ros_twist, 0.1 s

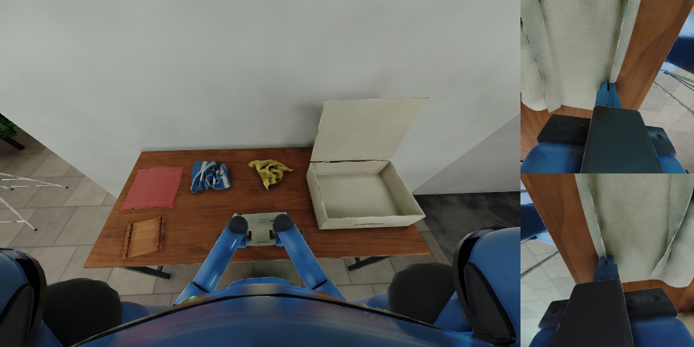R 336 -98 14, 0 0 -100, 100 0 0, 2. L 336 70 13, 0 0 -100, -100 0 0, 2. Base. Camera 102 -3 874, 60 -2 -80, -4 -100 0

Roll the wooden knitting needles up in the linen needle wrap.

right_twist: {linear: {x: 0.005, y: -0.008, z: -0.010}, angular: {x: 0.00, y: 0.00, z: 0.00}}
right_gripper: {position: 0.005}
left_twist: {linear: {x: 0.000, y: 0.000, z: 0.000}, angular: {x: 0.00, y: 0.00, z: 0.00}}
left_gripper: {position: 0.004}
cmd_vel: {linear: {x: 0.000, y: 0.000}, angular: {z: 0.00}}
